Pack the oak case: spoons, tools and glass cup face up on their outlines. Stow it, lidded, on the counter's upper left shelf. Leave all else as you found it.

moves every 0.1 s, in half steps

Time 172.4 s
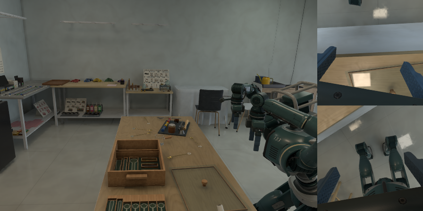C515 R615606571500600500521500598110e659567630 L614607499501600500479500402110e664576448

hold
R500498500 L500498500
R500490500e500490500 L500490500e500490500
R500480500e500478500 L500480500e500478500
R500468500e500468500 L500470500e500468500
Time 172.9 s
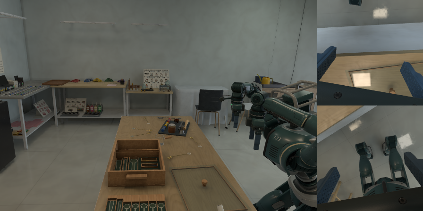C515 R615604571500600500521501598110e659565630 L614605499501600500479500402110e664574449

R500462500e500462500 L500462500e500462500
R500452500e499458498 L500452500e501456502
R500446500e501456497 L500446500e499452503
R500450500e501456497 L500448500e499454503
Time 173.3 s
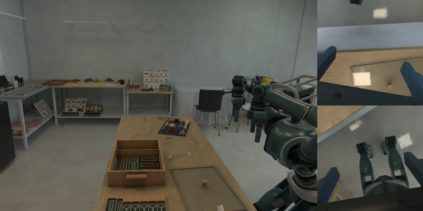C515 R615594571499600499521501598110e659556630 L614595499501600500479500402110e664565449

R500456500e502456499 L500456500e500456500
R500458500e500458500 L500460500e500458500
R500462500e498460501 L500462500e499460498
R500460500e500458500 L500458500e500458500
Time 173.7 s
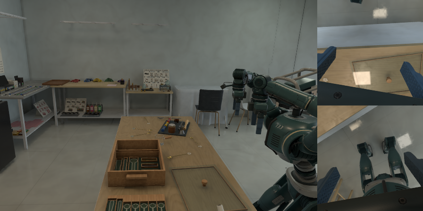C515 R615585571500600500521501598110e659547630 L615586499501600500479500402110e664556449

R500456500e500456500 L500456500e500456500
R500458500e500456500 L500458500e500456500
R500458500e500456500 L500458500e500456500
R500456500e500458500 L500456500e500456500
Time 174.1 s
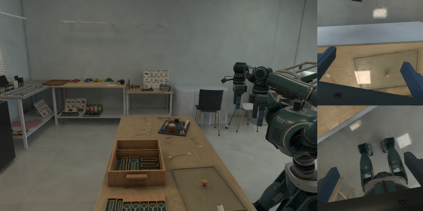C515 R615576571500600500521501598110e659538630 L615577499501600500479500402110e664547449

R500456500e500458500 L500456500e500458500
R500458500e500458500 L500458500e500458500
R500458500e500458500 L500458500e500458500
R500460500e500458500 L500460500e500458500
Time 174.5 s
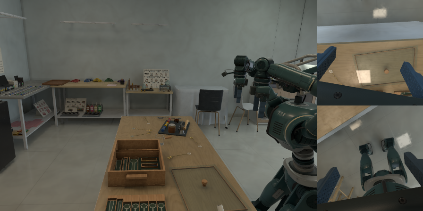C515 R615567571500600500521501598110e659529630 L614567499501600500479500402110e664538449

R500460500e500458500 L500458500e500458500
R500460500e500458500 L500460500e499458498
R500458500e500458500 L500460500e499458498
R500458500e500458500 L500458500e500458500
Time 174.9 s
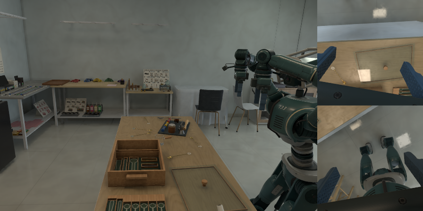C515 R615558571500600500521501598110e659520630 L615559499501600500479500402110e664529449

R500456500e500458500 L500456500e500458500
R500460500e500458500 L500460500e500458500
R500464500e499458503 L500466500e501460497
R500474500e499462506 L500474500e499466496
